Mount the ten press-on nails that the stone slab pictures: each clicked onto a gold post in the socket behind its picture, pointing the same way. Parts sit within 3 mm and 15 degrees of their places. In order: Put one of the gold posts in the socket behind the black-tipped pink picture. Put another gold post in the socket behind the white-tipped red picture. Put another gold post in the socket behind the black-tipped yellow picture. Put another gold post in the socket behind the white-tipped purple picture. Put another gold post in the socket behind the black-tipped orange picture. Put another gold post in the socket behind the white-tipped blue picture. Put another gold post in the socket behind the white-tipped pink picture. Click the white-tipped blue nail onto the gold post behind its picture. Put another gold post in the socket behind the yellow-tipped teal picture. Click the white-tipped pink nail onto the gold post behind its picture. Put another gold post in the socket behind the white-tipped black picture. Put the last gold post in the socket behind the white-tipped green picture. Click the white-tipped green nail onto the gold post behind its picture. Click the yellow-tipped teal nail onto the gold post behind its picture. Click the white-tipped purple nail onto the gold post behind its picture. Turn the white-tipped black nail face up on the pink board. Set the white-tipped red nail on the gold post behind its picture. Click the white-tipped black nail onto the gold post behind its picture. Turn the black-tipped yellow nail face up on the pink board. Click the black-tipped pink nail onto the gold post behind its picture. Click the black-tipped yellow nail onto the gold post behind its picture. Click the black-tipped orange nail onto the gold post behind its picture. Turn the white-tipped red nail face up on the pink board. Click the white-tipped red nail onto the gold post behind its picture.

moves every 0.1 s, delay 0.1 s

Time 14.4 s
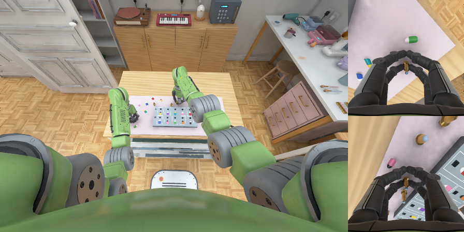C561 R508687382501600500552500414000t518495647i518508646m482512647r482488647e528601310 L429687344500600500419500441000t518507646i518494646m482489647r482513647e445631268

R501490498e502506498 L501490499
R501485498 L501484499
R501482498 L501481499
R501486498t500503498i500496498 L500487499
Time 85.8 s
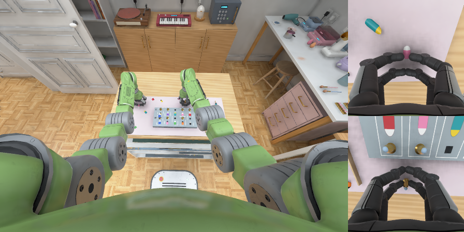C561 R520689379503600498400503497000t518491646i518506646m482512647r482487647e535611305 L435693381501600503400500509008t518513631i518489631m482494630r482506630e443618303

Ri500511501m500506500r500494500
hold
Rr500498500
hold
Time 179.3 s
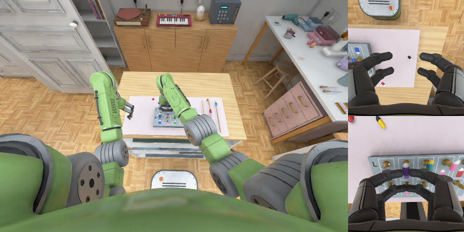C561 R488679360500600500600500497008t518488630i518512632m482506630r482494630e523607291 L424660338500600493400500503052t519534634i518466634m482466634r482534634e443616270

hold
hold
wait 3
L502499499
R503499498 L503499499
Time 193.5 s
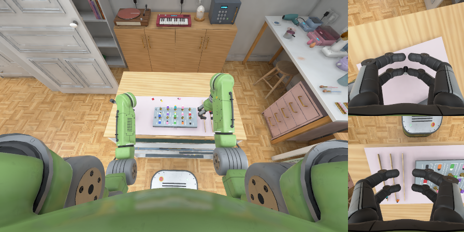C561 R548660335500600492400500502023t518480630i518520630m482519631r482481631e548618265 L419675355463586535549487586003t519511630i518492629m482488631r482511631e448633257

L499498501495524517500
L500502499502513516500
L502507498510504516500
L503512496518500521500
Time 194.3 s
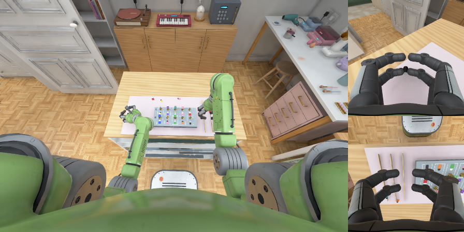C561 R548659335500600492400500502023t518480630i518520630m482519631r482481631e548618266 L419681355431536563567501574003t519511630i518492629m482488631r482511631e449641242

L503511498518501519500
L502511498513501513500
L502512497508500508500
L502507498504500504500
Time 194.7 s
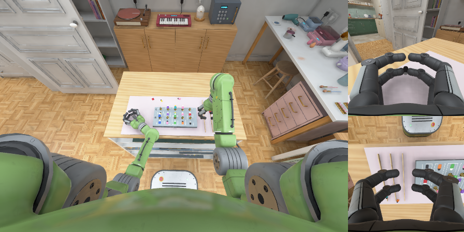C561 R548660335500600492400500502023t518480630i518520630m482519631r482481631e548618265 L420684354427510568568500573003t519511630i518492629m482488631r482511631e449643244

L501502499
hold
hold
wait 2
L499500499
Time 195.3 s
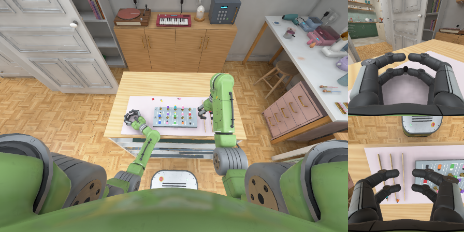C561 R548660335500600492400500502023t518480630i518520630m482519631r482481631e548618265 L421686354427507568568500573003t519511630i518492629m482488631r482511631e450643246

hold
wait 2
L500500499
L500501499
L500502499
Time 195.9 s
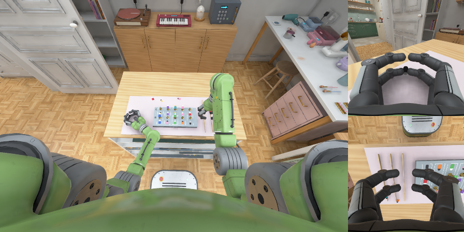C561 R548660335500600492400500502023t518480630i518520630m482519631r482481631e548618265 L420686354427507568568500573003t519511630i518492629m482488631r482511631e450644246

L501502499
L501501498
L501501498
L501501498
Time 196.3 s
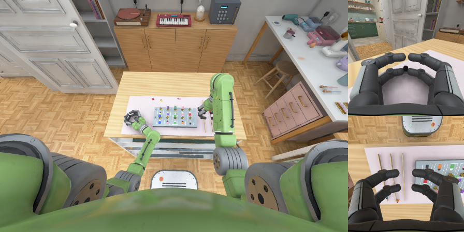C561 R548660335500600492400500502023t518480630i518520630m482519631r482481631e548618265 L421687354427507568568500573003t519511630i518492629m482488631r482511631e450644246

L501501498
L502500497
L502500497
L502500497
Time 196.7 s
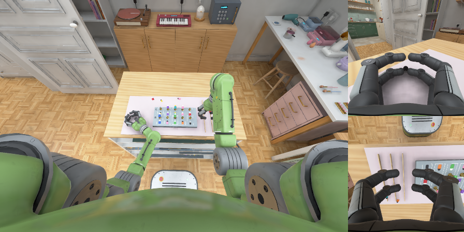C561 R548660335500600492400500502023t518480630i518520630m482519631r482481631e548618265 L421687353427507568568500573003t519511630i518492629m482488631r482511631e450644246

L502501498
L502501497
L502500498r500497498
L502500497
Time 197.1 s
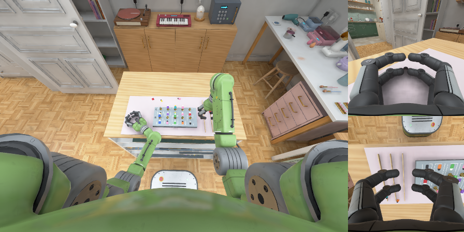C561 R548660335500600492400500502023t518480630i518520630m482519631r482481631e548618265 L422688352427507568568500573003t519511630i518492629m482488631r482511631e450644246

hold
L501500497500500499500
L502500497
L502500497499500499500
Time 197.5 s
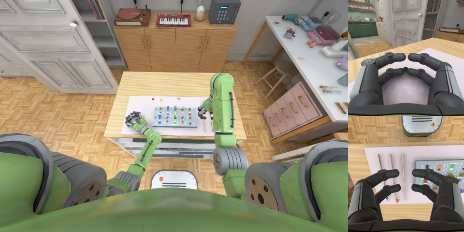C561 R548660335500600492400500502023t518480630i518520630m482519631r482481631e548618265 L423688352427507568568500573003t519511630i518492629m482488631r482511631e450644246

L502500498
L502500498498500498500
L502501498498500498500
L501501498498500497500
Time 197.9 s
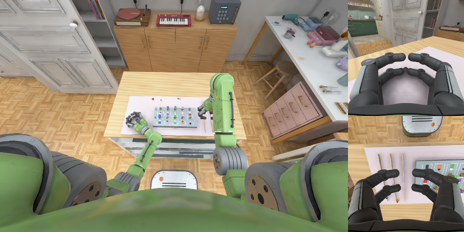C561 R548660335500600492400500502023t518480630i518520630m482519631r482481631e548618265 L424688351427511568568500573003t519511630i518492629m482488631r482511631e450643244

L501500498498500497500
L502499497498500498500
L502500497498500499500
L502500498499500498500
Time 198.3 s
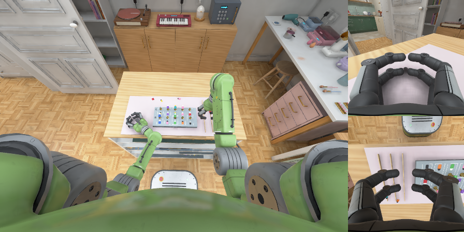C561 R548660335500600492400500502023t518480630i518520630m482519631r482481631e548618265 L425689350428515567568500573003t519511630i518492629m482488631r482511631e449643243

L501499498499500498500
L501499498
hold
hold
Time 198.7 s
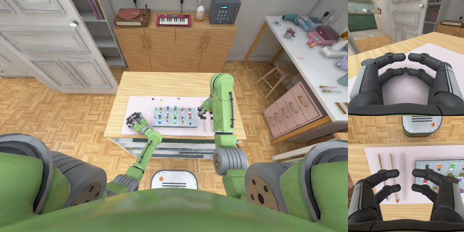C561 R548660335500600492400500502023t518480630i518520630m482519631r482481631e548618265 L425689350428517567568500573003t519511630i518492629m482488631r482511631e449643242

hold
Li500499500m500502499r500498499
Lt500501500i500497500m500500499r500500499
Lt500502501i500496501m500499500r500502500
Li500496501
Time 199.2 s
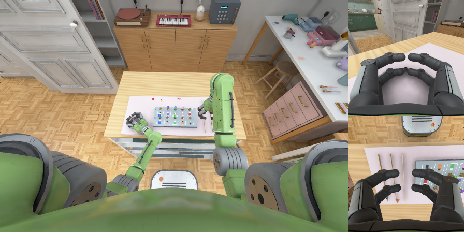C561 R548660335500600492400500502023t518480630i518520630m482519631r482481631e548618265 L425689350428517567568500573005t519511630i518490629m482488631r482511630e449643242

Lm500499500
hold
hold
Lt500503500i500498500m500497500r500503500
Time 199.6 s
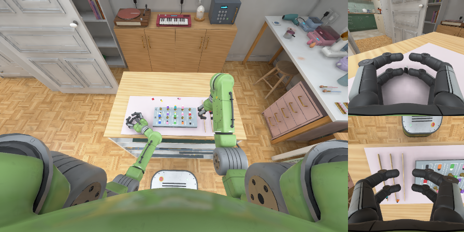C561 R548660335500600492400500502023t518480630i518520630m482519631r482481631e548618265 L425689350428517567568500573010t519513631i518487630m482487631r482513631e449643242

Lt500508500i500493500m500492500r500508500
Lm500493500r500507500
hold
hold
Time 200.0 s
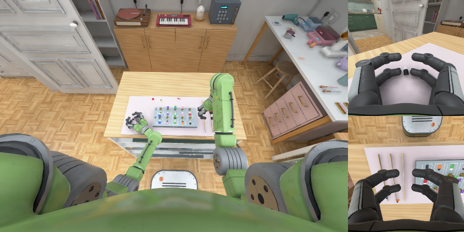C561 R548660335500600492400500502023t518480630i518520630m482519631r482481631e548618265 L425689350428517567568500573023t519520631i518481630m482481631r482519631e449643242

hold
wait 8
L500495499
L499490500498500499500
L496485502491500491500
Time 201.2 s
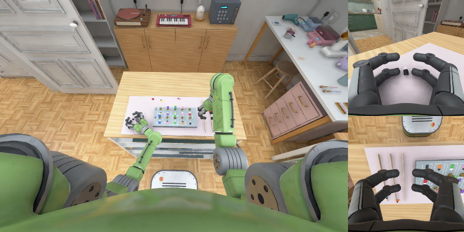C561 R548660335500600492400500502023t518480630i518520630m482519631r482481631e548618265 L425688350428517567568500573025t519521631i518480630m482480631r482520631e449643242

L492482505483499482500
L489477508476499474500
L487473511472499469500
L489474512473501469500
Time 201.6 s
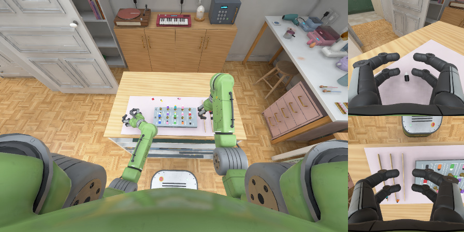C561 R548659335500600492400500502023t518480630i518520630m482519631r482481631e548618266 L422682352434545560567501574025t519521631i518480630m482480631r482520631e449640240

L492479512476501473500i500499500m500499500
L498489506485496477500
L503496501494487480500r500501500
L508503496499477479500i500499500
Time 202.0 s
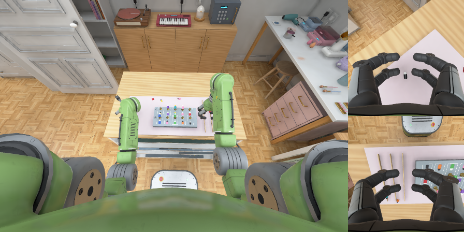C561 R548660335500600492400500502023t518480630i518520630m482519631r482481631e548618265 L419675355460584537564496577025t519521631i518480630m482479631r482520631e449633256

L510504495499469477500t500501500i500499500m500499500r500502500
L511505495497465476500i500499500
L511505496496464477500i500499500m500499500
L510506496494463479500t500501500i500499500m500499500
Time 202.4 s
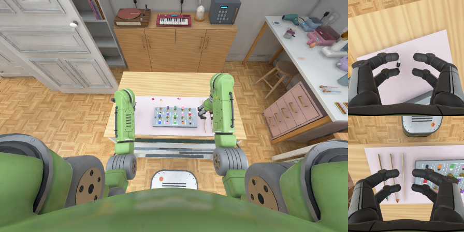C561 R548659335500600492400500502023t518480630i518520630m482519631r482481631e548618265 L423677354474594523529484594027t519521631i518479631m482479631r482522631e447632264

L510506496492463480500i500499500m500499500r500501500
L509504496491467484500t500501500i500499500m500499500
L508503496492473488500
L505502497495483493500
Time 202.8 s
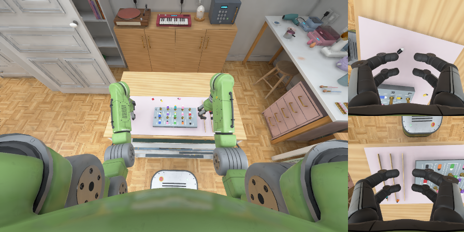C561 R548660334500600492400500502023t518480630i518520630m482519631r482481631e548618265 L429680351495600503471495596029t519522631i518477631m482477631r482523631e444628275

hold
hold
hold
hold
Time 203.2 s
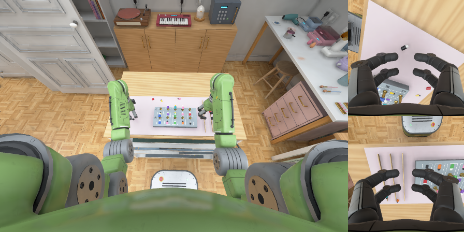C561 R548659335500600492400500502023t518480630i518520630m482519631r482481631e548618265 L429680351500600500461500592029t519523631i518477631m482477631r482523631e444628276

B502500500
B511500500
B522500500
B530500500
L500502504499500500500 B528500499
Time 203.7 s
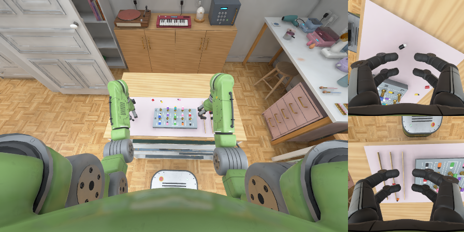C561 R548659336500600493400500502023t518480630i518520630m482519631r482481631e548618268 L429680353499600501461499592029t519523631i518477631m482477631r482523631e444628279

B517500499
hold
hold
hold
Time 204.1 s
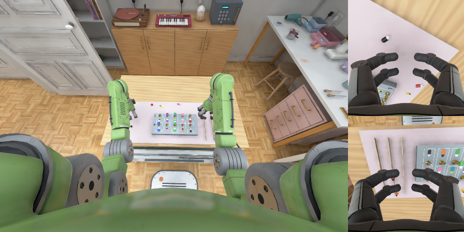C562 R548660332500600491400500502023t518480630i518520630m482519631r482481631e548617260 L429681349500600499461501592029t519523631i518477631m482477631r482523631e444627271

hold
hold
hold
hold
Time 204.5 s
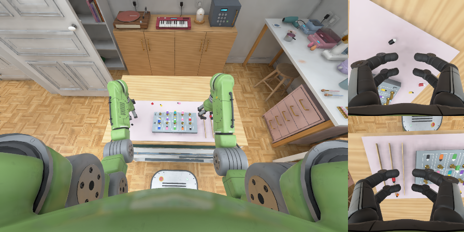C561 R548659336500600493400500502023t518480630i518520630m482519631r482481631e548618268 L429680352499600501461499592029t519523631i518477631m482477631r482523631e444628278

hold
hold
hold
R500498498 L500498498
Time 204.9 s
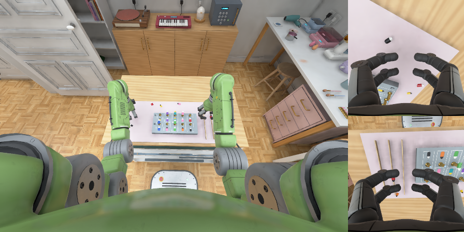C561 R548659334500600492400500502023t518480630i518520630m482519631r482481631e548618264 L429680351500600500461500592029t519523631i518477631m482477631r482523631e444628275

Re500500503 Le500501503
Re501502503 Le499505503
Re501503502 Le499509503
Re501502502 Le499508503
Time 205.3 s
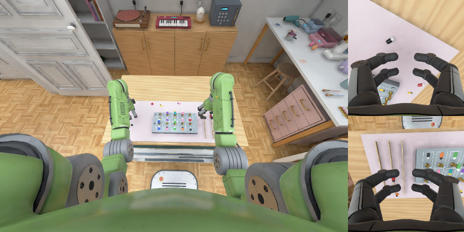C561 R548659335500600492400500502023t518480630i518520630m482519631r482481631e548617266 L429679351500600500461500592029t519523631i518477631m482477631r482523631e444628276

Re501500501 Le499505502
Re501500501 L500498498e499502502
Le500504502
hold
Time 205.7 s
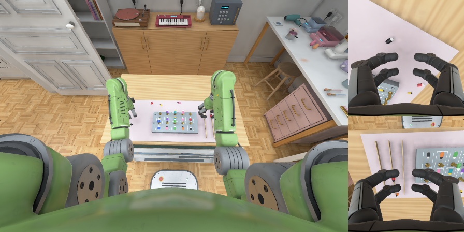C561 R548656335500600492400500502023t518480630i518520630m482519631r482481631e548615266 L429677351499600500461500592029t519523631i518477631m482477631r482523631e443628277

hold
hold
hold
hold
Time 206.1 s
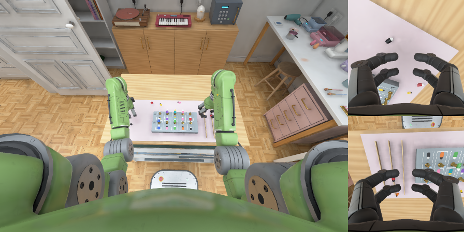C561 R548655335500600492400500502023t518480630i518520630m482519631r482481631e548615265 L429676351500600500461500592029t519523631i518477631m482477631r482523631e443628277

hold
hold
hold
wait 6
R500501499 L500499499
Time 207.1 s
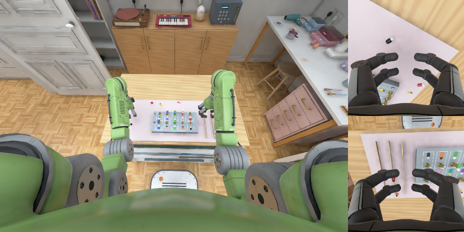C561 R548655335500600492400500502023t518480630i518520630m482519631r482481631e548615266 L429676351499600500461500592029t519523631i518477631m482477631r482523631e443628277

R500504499e500505501 L500498499e500503502
R500509499e500510501 Le500506502
R500514499e500515502 Le499509504
R501516499e501517501 Le499509504
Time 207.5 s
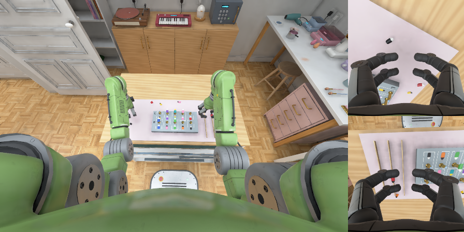C561 R548656335500600492400500502023t518480630i518520630m482519631r482481631e548615266 L429674351499600500461500592029t519523631i518477631m482477631r482523631e443627277

R501517499e501517501 Le499508504
R501515499e501515501 L500500499e499506503
R500511499e500512501 Le499505503
R500506499e500507501 Le499505503
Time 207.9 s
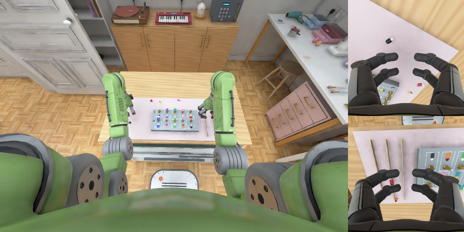C561 R548658335500600492400500502023t518480630i518520630m482519631r482481631e548617266 L429669351499600500461500592029t519523631i518477631m482477631r482523631e443626278

Re500503501 Le499503503
R500500498
hold
hold
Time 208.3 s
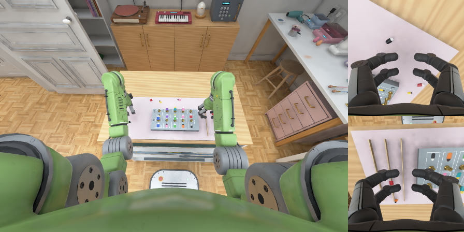C561 R548657335500600492400500502023t518480630i518520630m482519631r482481631e548617266 L429668351499600500461500592029t519523631i518477631m482477631r482523631e443626278

hold
R501500502 L504500503500495500500t500498499i500502499m500502499r500498499
R502500505 L507500508500488500500t500496499i500505498m500505498r500494498
R504500510501500501500e501495509 L513501515501476500500t500499500i500501500m500501500r500498500
R506500516 L519501522501466500500t500498500i500503499m500504499r500496499
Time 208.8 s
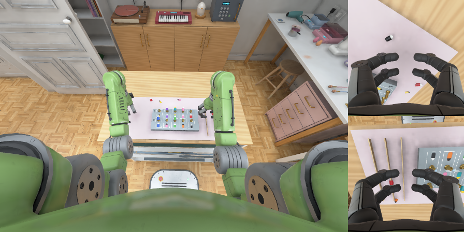C561 R549657336500600492400500502023t518480630i518520630m482519631r482481631e548617267 L431668353500600500454500589026t519521630i518479630m482479630r482521630e443626280

R508500522501501501500e503494520 L523502526501460500500t500501501i500499501m500499501r500501501e503500514
R510500528502501502500 L524501528501457500500
R512500534503501502500e506493529 L525502529501456500500e504495515
R514500538503501502500 L525501529502455500500
